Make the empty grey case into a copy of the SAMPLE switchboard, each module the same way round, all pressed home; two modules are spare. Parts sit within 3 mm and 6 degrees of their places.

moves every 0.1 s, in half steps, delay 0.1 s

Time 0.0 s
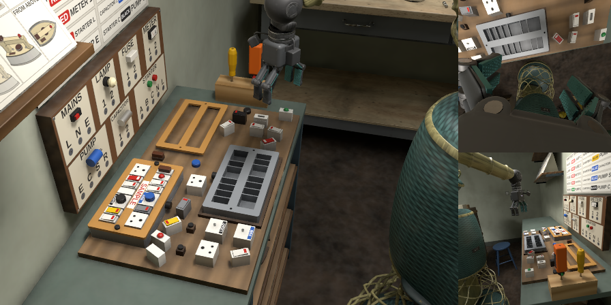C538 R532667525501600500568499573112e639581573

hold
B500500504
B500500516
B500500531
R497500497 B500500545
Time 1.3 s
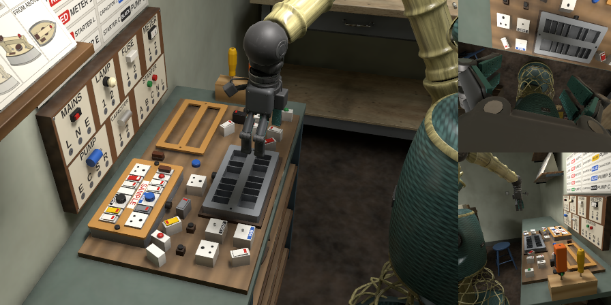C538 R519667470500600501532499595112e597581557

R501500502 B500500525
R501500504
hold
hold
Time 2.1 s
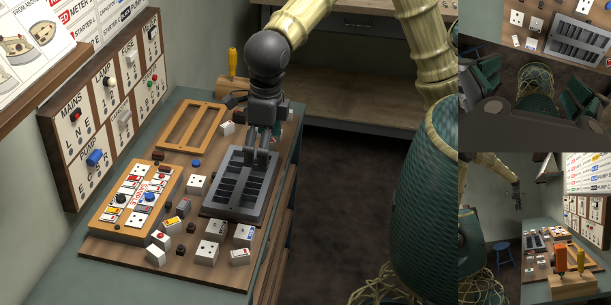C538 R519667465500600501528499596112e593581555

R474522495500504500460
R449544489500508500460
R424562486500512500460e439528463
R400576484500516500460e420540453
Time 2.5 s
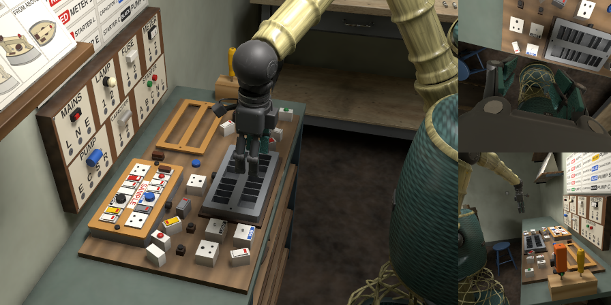C538 R509675463501600501533499594058e585584549

R386586481500520500468e411550446
R379590479499520503500e409558440
R378590477499520503500e411564439
R385588479499520503500e416570442
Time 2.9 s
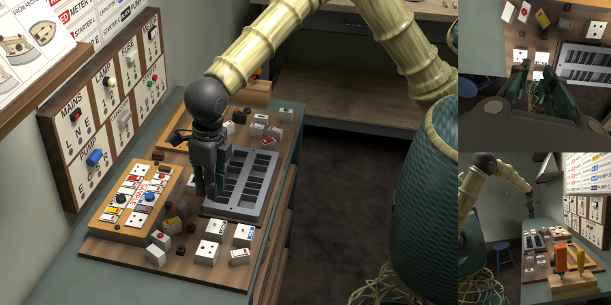C538 R484694459501600500547499589026e566597537

R392588480499518503500e422572446
R413586485501514502500e436566455
R439576491501512504500e451554467
R466558494
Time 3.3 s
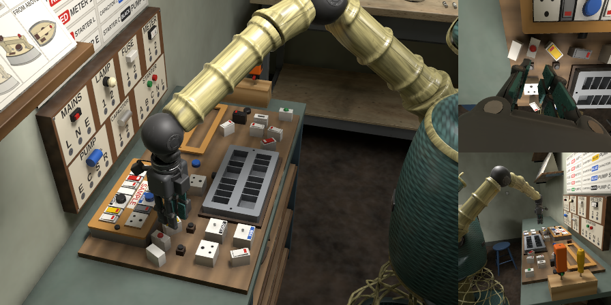C538 R466710456502600500555499583026e553609529

R486538497499502503500
R496518500
R500508500
hold
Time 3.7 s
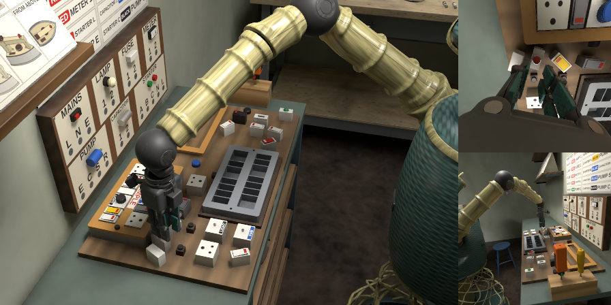C538 R463717455500600500557500582026e549614526

hold
hold
R500500500
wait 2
R500510500
R499522498
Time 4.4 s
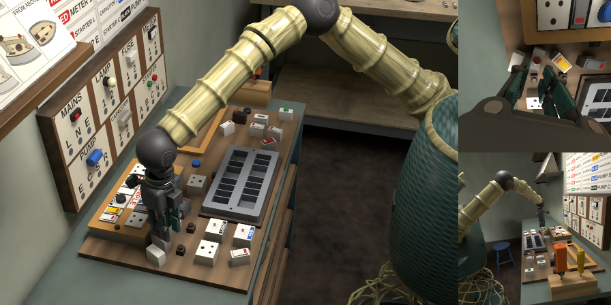C538 R463718455500600500557500582026e549614526

R497530499
R497530499
R500524500
R502516499
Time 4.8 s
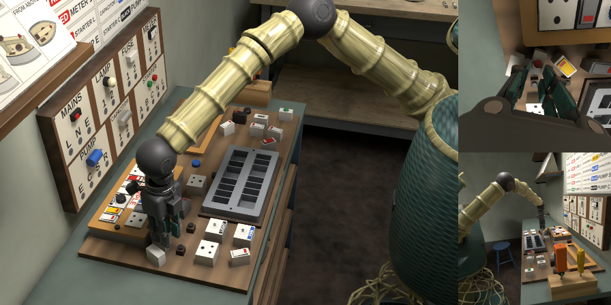C538 R463723455500600500557500582026e547617525

R502508499
R500504500
hold
R500500500500500500483
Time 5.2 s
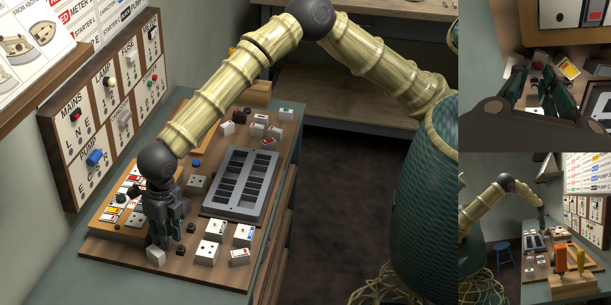C538 R463725455500600500557500582026e547617525

hold
hold
hold
hold
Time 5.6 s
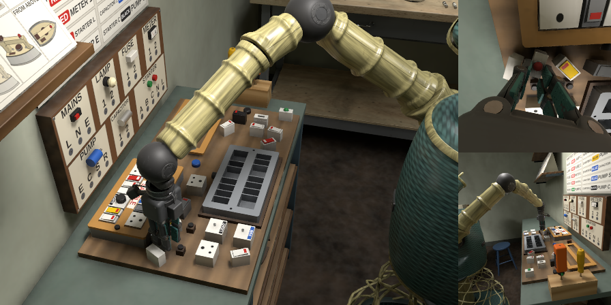C538 R463726455500600500557500582021e546617525

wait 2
R500490500
R500478500
R500460500e509486507
R502446499e514482508
R503442501e517480506
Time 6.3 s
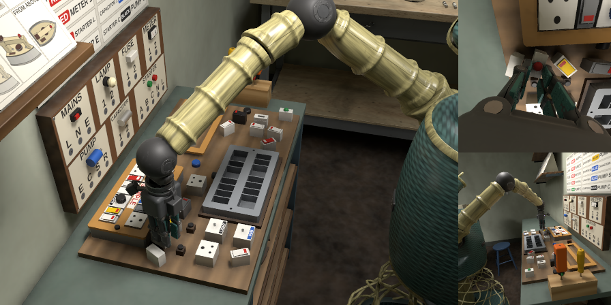C538 R463721455500600500557500582021e548616526

R506446504500498500500e516480509
R517462517500494500500e519476523
R530480536500492500500e525472538
R551492556500488500500e532466558
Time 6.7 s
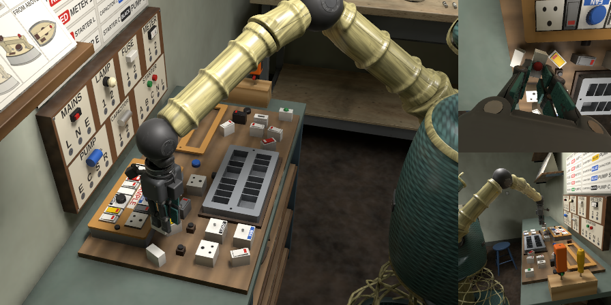C538 R464710457500600500555500583021e552611528

R567496571500484500500e541460576
R580498583500480500500e550460588
R585498586501478497500e553464591
R587502589501478497500e556470592
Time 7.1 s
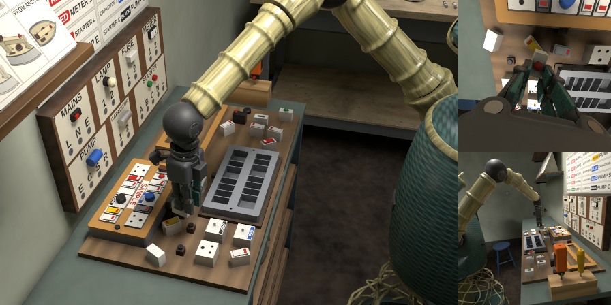C538 R478709471499600500545501589021e561602544

R584506588501478497500e557476590
R573516575501482497500e546488577
R558522559501486497500e532494558
R538526539501490497500e518500536
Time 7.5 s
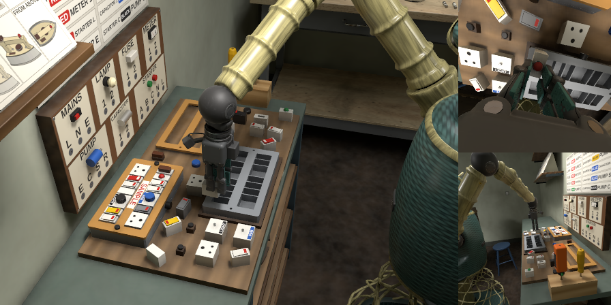C538 R497712491499600500530501595021e574597565

R521520522502494499500e508502521
R510512509e501502508
R503506503500498500500e499500503
hold
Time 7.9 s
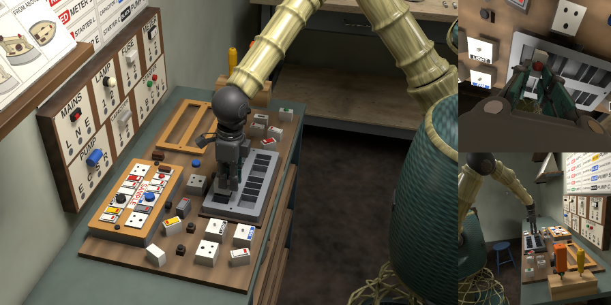C538 R501715495500600500526500596021e575597568

hold
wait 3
R499498498
hold
hold
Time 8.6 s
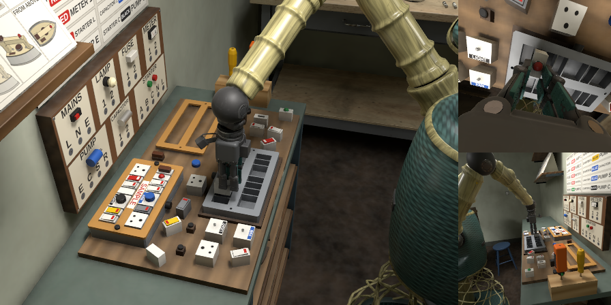C538 R501715495500600500526500597021e575597568

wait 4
R502502499
R502506499
R500510500
R500510500
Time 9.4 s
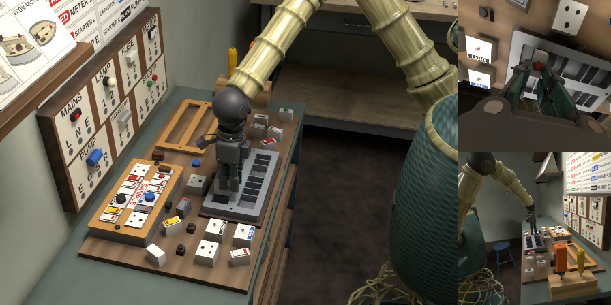C538 R501716495500600500526500597021e575597568

R500510500
R500510500
R499512498
R499512498
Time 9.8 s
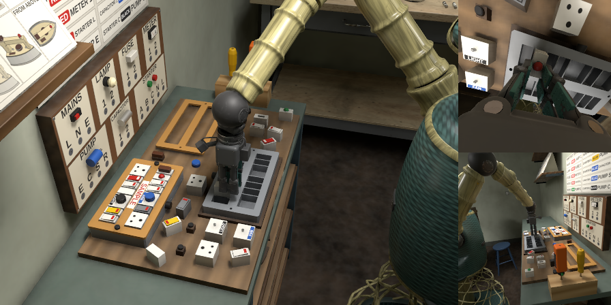C538 R501719495500600500526500597021e574598567

R502512499
R502510499
R500510500
R499512498
